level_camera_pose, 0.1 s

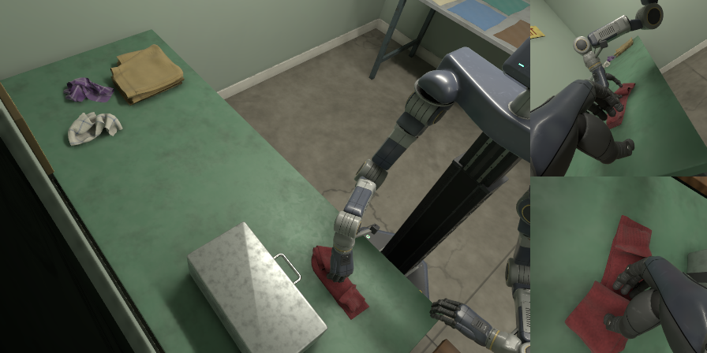R 362 1203 527, -9 93 36, 25 37 -89, 40, tips 15 20 124, 21 74 126, 4 75 126, -13 74 122, -28 77 109. L 647 1118 343, -34 88 33, 63 47 -62, 45, tips 15 -17 124, 21 -77 125, 4 -77 125, -13 -77 121, -28 -79 109. Base. Camera 2041, 8 80 59, 100 -10 0
R591801382491593536525537411040t500500500i500500500m500500500r500500500l500500500 L662780336466588533563547438045t500500500i500500500m500500500r500500500l500500500 B500500500

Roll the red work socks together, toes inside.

R590802382491593536525537410039l500499500
